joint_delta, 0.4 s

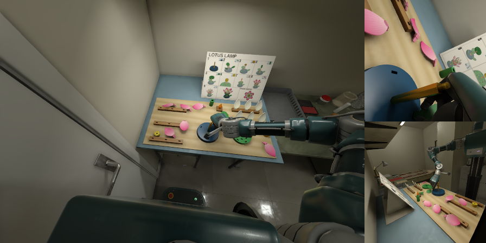R joints 81 49 -123 113 15 -51 74, 501 -152 59, 13 -23 -96, 90 43 2, 2, tips 15 36 124, 15 62 125, 7 45 62, -10 42 56, -22 42 51. Torso joints 799. Base. Head 7 58. Camera 123 4 686, 53 6 -85, 11 -99 0

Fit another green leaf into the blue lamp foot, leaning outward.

R492496502494495502503498t501511497i502489496m500500500r500501500l501499500 B500500500
